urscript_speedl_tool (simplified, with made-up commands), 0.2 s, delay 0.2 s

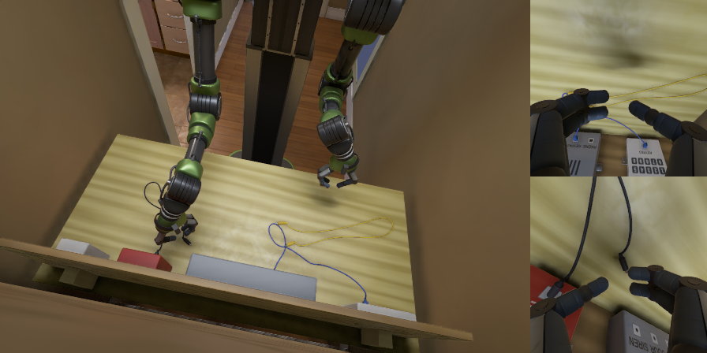R -194 892 267, 8 99 -10, 79 0 61, 24, tips 0 -21 130, 12 20 131, -12 20 130. L 318 808 437, -4 97 -24, 98 0 -18, 24, tips 0 21 130, 12 -20 131, -12 -20 131. Base. Camera 955, 9 87 49, 100 -10 0

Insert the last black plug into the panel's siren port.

right: speedl(in_tool([0.003, 0.000, 0.011, 0.00, 0.00, 0.00]), a=5)
right: rq_move(206)
right: set_thumb([0.000, 0.000, 0.000])
right: set_index([0.000, 0.000, 0.000])
right: set_middle([0.000, 0.000, 0.000])
left: speedl(in_tool([0.000, 0.000, 0.000, 0.00, 0.00, 0.00]), a=5)
left: rq_move(206)
left: set_thumb([0.000, 0.000, 0.000])
left: set_index([0.000, 0.000, 0.000])
left: set_middle([0.000, 0.000, 0.000])
set_base([0.000, 0.000, 0.00])
